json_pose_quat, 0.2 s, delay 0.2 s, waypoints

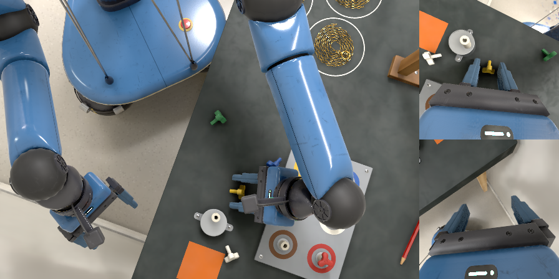R 583 -216 804, 44 8 -89, 36 -93 9, 94. L 639 31 818, -30 -48 -82, -85 52 0, 41. Camera 606 -24 1608, -10 6 -99, 43 90 1
{"right": {"position": [0.583, -0.216, 0.804], "rotation": [0.003, 0.954, 0.191, 0.231], "gripper": 0.094}, "left": {"position": [0.639, 0.031, 0.818], "rotation": [0.259, 0.467, -0.833, 0.145], "gripper": 0.041}}

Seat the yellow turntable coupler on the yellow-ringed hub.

{"left": {"position": [0.639, 0.031, 0.819], "rotation": [0.256, 0.467, -0.834, 0.145], "gripper": 0.024}}
